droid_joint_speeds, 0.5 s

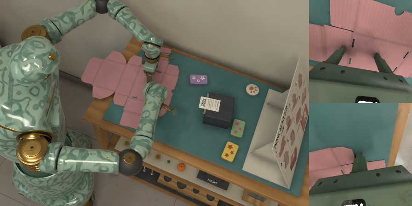R joints 100 17 -88 87 -131 110 59, 550 -45 24, 0 0 -100, -42 -91 0, 0. L joints 110 36 -102 92 -116 96 2, 573 181 27, 1 -1 -100, -42 -91 0, 87. Torso joints 186. Base. Camera 437 -708 1358, 8 48 -87, 99 -14 1

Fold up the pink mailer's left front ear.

[0.02, -0.06, 0.00, -0.07, 0.01, 0.01, -0.02, 1.00, 0.00, 0.00, 0.00, 0.00, 0.00, 0.00, 0.00, 0.20, 0.000, 0.000, 0.000, 0.000]
